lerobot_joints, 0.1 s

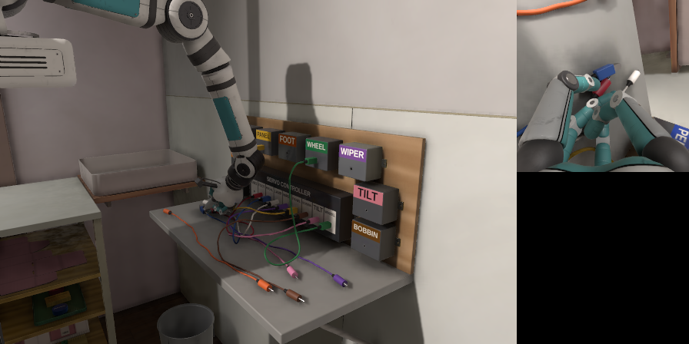R joints -4 90 70 -116 -51 107, 558 209 17, -14 69 -71, 94 31 11, 17, tips 0 -20 145, -20 6 98, 10 13 147, -8 11 147, 10 3 129. Torso joints 970. Base. Camera 85 -833 415, 51 83 -24, 85 -53 -2
{"j1.pos": -3.6, "j2.pos": 89.7, "j3.pos": 69.6, "j4.pos": -115.9, "j5.pos": -51.3, "j6.pos": 107.3, "grip.pos": 11, "thumb_x.pos": 0.0, "thumb_y.pos": -19.8, "thumb_z.pos": 144.8, "index_x.pos": -19.9, "index_y.pos": 6.2, "index_z.pos": 98.4, "middle_x.pos": 9.8, "middle_y.pos": 13.2, "middle_z.pos": 146.7, "ring_x.pos": -7.6, "ring_y.pos": 10.9, "ring_z.pos": 146.7, "little_x.pos": 9.5, "little_y.pos": 3.1, "little_z.pos": 129.4, "t1.pos": 970.3, "forward.pos": 0.0, "left.pos": 0.0, "turn_left.pos": 0.0}

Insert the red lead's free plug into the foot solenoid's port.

{"j1.pos": -3.6, "j2.pos": 90.1, "j3.pos": 69.1, "j4.pos": -116.0, "j5.pos": -51.4, "j6.pos": 107.4, "grip.pos": 11, "thumb_x.pos": 0.0, "thumb_y.pos": -16.8, "thumb_z.pos": 142.8, "index_x.pos": -19.9, "index_y.pos": 6.1, "index_z.pos": 98.7, "middle_x.pos": 9.6, "middle_y.pos": 13.2, "middle_z.pos": 146.7, "ring_x.pos": -9.6, "ring_y.pos": 12.9, "ring_z.pos": 146.7, "little_x.pos": 9.5, "little_y.pos": 3.1, "little_z.pos": 129.5, "t1.pos": 970.3, "forward.pos": 0.0, "left.pos": -0.1, "turn_left.pos": 0.0}
